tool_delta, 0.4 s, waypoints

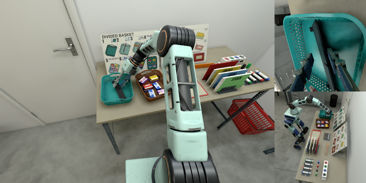R -129 574 563, -59 76 -28, 68 65 32, 40. Base. Camera 615, 0 75 66, 100 0 0

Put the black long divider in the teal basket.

R500500500500500500460
